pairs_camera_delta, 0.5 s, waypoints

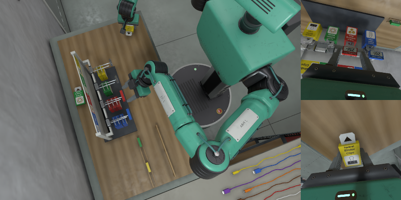R -121 -434 1268, -3 7 100, -99 -10 -2, 51. L -102 -30 966, -59 40 70, 35 91 -22, 56. Base. Camera 2051, 1 -24 -97

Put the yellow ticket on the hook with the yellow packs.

R: position x=-31 y=+55 z=-37 rotation rx=+0.7 ry=-21.5 rz=+14.3 grip=-4 | L: position x=+57 y=+82 z=+19 rotation rx=+0.4 ry=+1.1 rz=-0.2 | base forward=+0 left=+0 turn_left=+0.0
